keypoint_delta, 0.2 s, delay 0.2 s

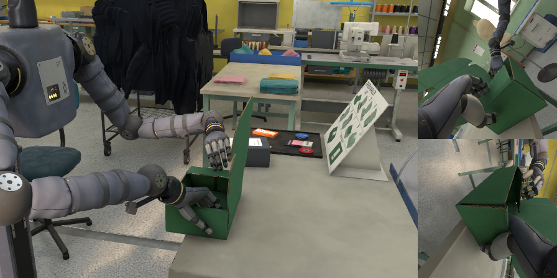R 16 567 906, 64 74 -20, 23 7 97, 7, tips 14 32 124, 21 54 125, 4 54 125, -13 53 122, -28 52 109. L 39 507 1140, 25 75 -61, 18 58 79, 51, tips 15 -14 124, 21 -81 125, 4 -79 126, -12 -80 122, -28 -82 109. Base. Camera 591, 1 34 94, 100 -2 0

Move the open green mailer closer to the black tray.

R499509500504499505501498492t500535484i499485493m500494497r501496499l501499499 L486507471549492548544527540t500500499i499503501m500500500r500500500l500500500 B500500500
